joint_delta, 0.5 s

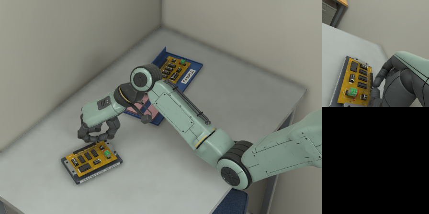R joints 3 29 84 32 -82 -52, 733 86 55, 15 4 -99, 62 78 12, 0, tips 22 44 128, 25 66 131, 8 52 81, -13 50 72. Torso joints 721. Base. Camera -57 782 1193, 45 -56 -69, -78 -63 1

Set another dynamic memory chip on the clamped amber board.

R471588342536431390500t501503498i500497498m500500500r500500500 B500500500
